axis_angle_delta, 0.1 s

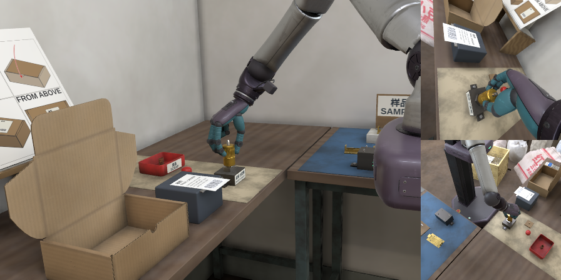R 556 -282 86, -1 0 -100, 71 70 0, 24, tips 16 26 124, 24 65 124, 6 66 124, -9 41 58, -21 41 52. Base. Camera 93 828 431, 41 -88 -25, -91 -41 -6

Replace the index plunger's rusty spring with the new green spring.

position: 0.2 0.1 0.0; rotation: 0.01 0.00 -1.00 36.5; gripper: 0.9; thumb: 0.2 2.8 -1.0; index: -0.1 -1.0 -0.3; middle: 0.0 -1.0 -0.3; ring: -0.1 0.0 -0.1; little: 0.0 0.1 -0.1
